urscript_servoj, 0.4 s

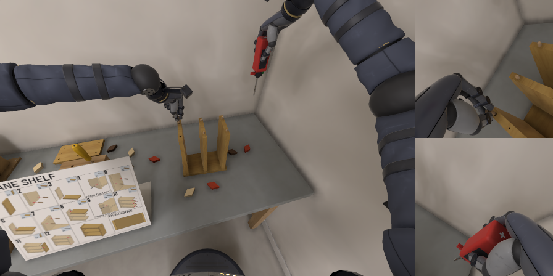R joints 101 28 -65 59 72 -85 15, 702 -198 483, 0 0 -100, 97 25 0, 34, tips 25 29 122, 23 79 125, 4 78 125, -12 65 120, -27 73 109. L joints 110 38 -110 104 72 -57 59, 587 115 301, 0 1 -100, -97 26 0, 0, tips 15 -38 124, 24 -53 126, 6 -53 125, -10 -40 64, -21 -39 58. Torso joints 778. Base. Head 0 47. Camera 131 0 669, 68 0 -73, 0 -100 0
servoj([1.7570, 0.4830, -1.1344, 1.0304, 1.2615, -1.4768, 0.2598]) # right
rq_move(164) # right
set_thumb([0.025, 0.029, 0.122]) # right
set_index([0.023, 0.079, 0.125]) # right
set_middle([0.004, 0.078, 0.125]) # right
set_ring([-0.012, 0.065, 0.120]) # right
set_little([-0.027, 0.073, 0.109]) # right
servoj([1.9262, 0.6699, -1.9171, 1.8128, 1.2614, -0.9935, 1.0218]) # left
rq_move(255) # left
set_thumb([0.015, -0.038, 0.124]) # left
set_index([0.024, -0.053, 0.126]) # left
set_middle([0.006, -0.053, 0.125]) # left
set_ring([-0.010, -0.040, 0.064]) # left
set_little([-0.021, -0.039, 0.058]) # left
set_torso([0.778])
set_base([0.000, 0.000, 0.0000])
set_head([-0.0004, 0.8211])

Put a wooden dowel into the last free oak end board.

servoj([1.7586, 0.4836, -1.1338, 1.0323, 1.2617, -1.4782, 0.2610]) # right
rq_move(204) # right
set_thumb([0.026, 0.075, 0.094]) # right
set_index([0.020, 0.042, 0.114]) # right
set_middle([0.005, 0.066, 0.122]) # right
servoj([1.9177, 0.6710, -1.9200, 1.8179, 1.2478, -0.9894, 1.0315]) # left
set_thumb([0.015, -0.039, 0.124]) # left
set_index([0.024, -0.051, 0.126]) # left
set_middle([0.006, -0.052, 0.125]) # left
set_base([0.000, 0.000, -0.0001])
